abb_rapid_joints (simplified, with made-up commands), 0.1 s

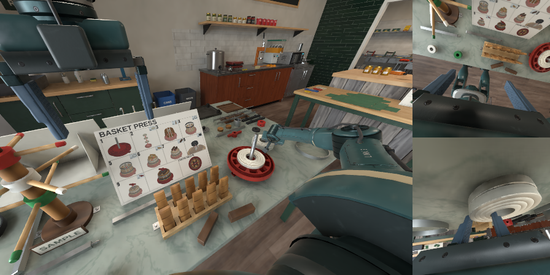R joints 69 73 -97 60 48 -41 -102, 485 -729 36, 36 -60 -71, 86 51 0, 43. L joints 136 11 -95 85 -45 98 -105, 352 -12 430, 0 0 -100, 0 -100 0, 110. Torso joints 404. Base. Camera 105 -45 530, 71 -42 -57, -51 -86 0
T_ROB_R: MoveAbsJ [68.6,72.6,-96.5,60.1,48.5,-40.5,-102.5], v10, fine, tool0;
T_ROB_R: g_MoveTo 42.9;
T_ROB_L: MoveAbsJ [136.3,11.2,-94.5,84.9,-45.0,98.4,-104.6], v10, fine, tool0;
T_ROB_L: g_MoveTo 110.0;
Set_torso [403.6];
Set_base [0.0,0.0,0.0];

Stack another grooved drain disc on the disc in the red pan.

T_ROB_R: MoveAbsJ [68.5,72.3,-96.5,59.7,48.5,-40.5,-102.4], v20, fine, tool0;
T_ROB_R: g_MoveTo 32.3;
T_ROB_L: MoveAbsJ [136.3,11.1,-94.5,84.9,-45.0,98.5,-104.7], v10, fine, tool0;
